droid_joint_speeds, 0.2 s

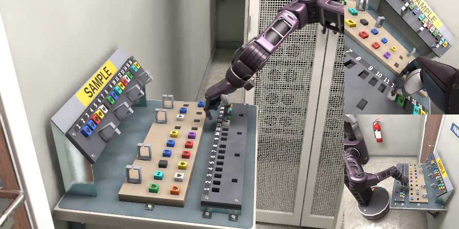R joints 101 57 -119 117 48 -54 76, 503 -200 53, -1 0 -100, 100 3 -1, 14, tips 13 20 105, 13 57 105, 5 37 62, -8 33 55, -18 33 50. Torso joints 656. Base. Camera 380 789 597, 22 -85 -47, -97 -23 -5

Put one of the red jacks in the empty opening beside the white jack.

[-0.06, -0.39, 0.11, -0.18, 0.07, -0.11, 0.17, 0.81, 0.000, 0.000, 0.000, 0.000, 0.000, 0.000, 0.000, 0.000, 0.000, 0.000, 0.000, 0.000, 0.000, 0.000, 0.000, 0.000, 0.000, 0.000, 0.00]
